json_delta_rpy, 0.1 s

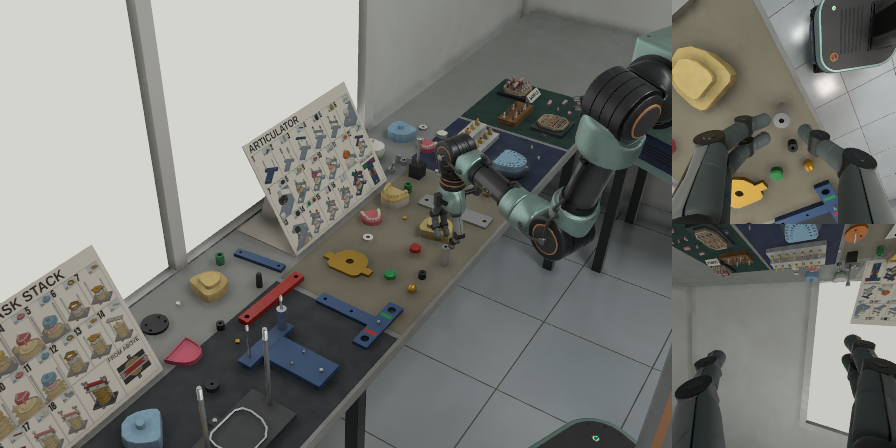R 474 -245 1135, 97 4 -25, -7 99 -12, 126, tips 0 -75 146, 12 74 147, -12 74 147. L 465 215 888, 0 0 -100, -98 20 0, 29, tips 0 24 145, 12 -23 146, -12 -22 147. Base. Camera -624 1261 2019, 67 -45 -59, -56 -83 0

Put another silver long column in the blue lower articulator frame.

{"left": {"position": {"x": 0.0, "y": 0.0, "z": -11.0}, "rotation": {"roll": -0.3, "pitch": -0.4, "yaw": 0.5}}}
